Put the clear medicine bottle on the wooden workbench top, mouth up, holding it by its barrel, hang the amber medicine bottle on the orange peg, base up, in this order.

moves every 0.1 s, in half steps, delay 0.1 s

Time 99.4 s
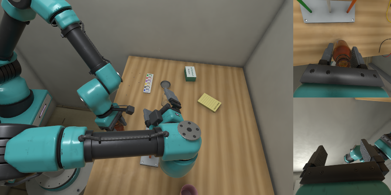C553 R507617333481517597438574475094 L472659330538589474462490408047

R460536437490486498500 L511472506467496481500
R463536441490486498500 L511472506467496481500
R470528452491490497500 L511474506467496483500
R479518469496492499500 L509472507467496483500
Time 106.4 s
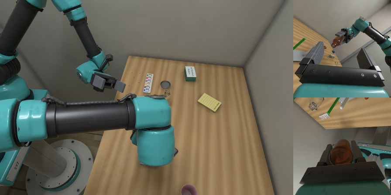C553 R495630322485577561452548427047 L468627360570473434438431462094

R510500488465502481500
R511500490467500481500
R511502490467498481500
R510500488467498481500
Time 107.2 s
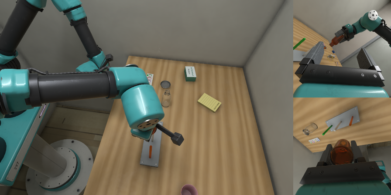C553 R500630316511598517465519408047 L468627360570473434438431462094

R512496488472490476500
R512498488472488476500
R513504490476486477500
R511520490481486479500
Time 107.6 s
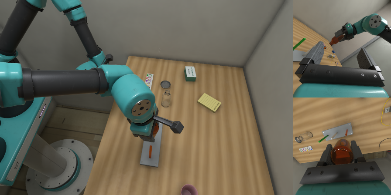C553 R503630313527596499476505403047 L468627360570473434438431462094

R507532493485490484500
R504536497
R500528500
R500514500
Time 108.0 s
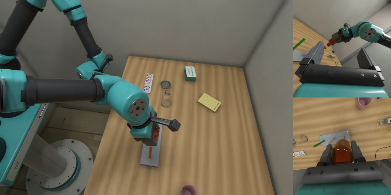C553 R504637312534594494480501402047 L468627360570473434438431462094

hold
hold
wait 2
R500508498
R500518498
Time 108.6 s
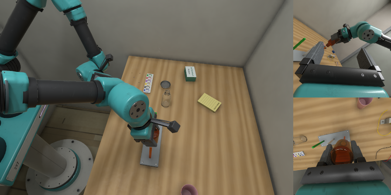C553 R504638312534594494480501402047 L468627360570473434438431462094

R500524498
R498526500
R500530500
R500538500
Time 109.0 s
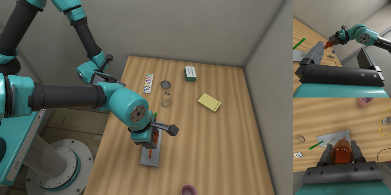C553 R504643312534594494480501402047 L468627360570473434438431462094

R500550498
R500560500
R500566500
R498564500
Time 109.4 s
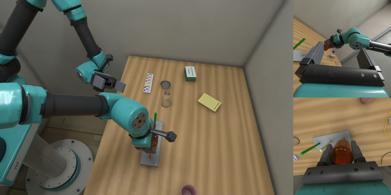C553 R504657312534594494480501402047 L468627360570473434438431462094

R498554500
R500538500
R500528500
R500520500
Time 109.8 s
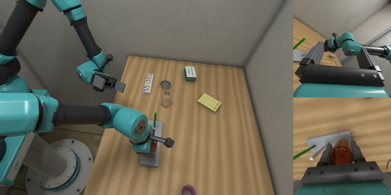C553 R504666312534594494480501402047 L468627360570473434438431462094

hold
hold
hold
R500500500500500500523
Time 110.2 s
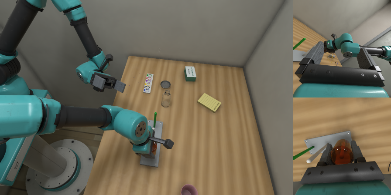C553 R504667312534594494480501402047 L468627360570473434438431462094

hold
hold
hold
hold
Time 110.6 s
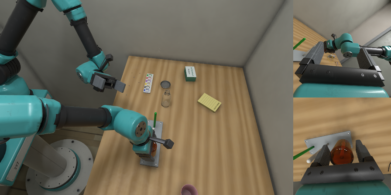C553 R504667312534594494480501402070 L468627360570473434438431462094

hold
R498494500500500500510
R494484501
R486466502500500500513
R480446503
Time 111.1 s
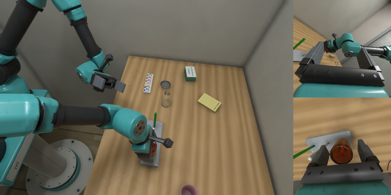C553 R503665312534594494480501402084 L468627360570473434438431462094

R475430506500500500508
R471420507
R470418505
R472424504
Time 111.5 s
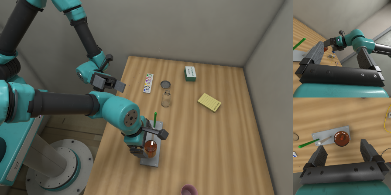C553 R496647313534594494480501402094 L468627360570473434438431462094

R478440503
R486458504
R492476501
hold
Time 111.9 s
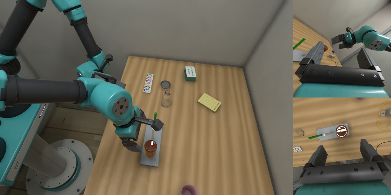C553 R493637314534594494480501402094 L468627360570473434438431462094

hold
hold
hold
hold
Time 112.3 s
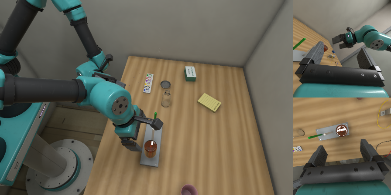C553 R493637314534594494480501402094 L468627360570473434438431462094

hold
hold
hold
hold
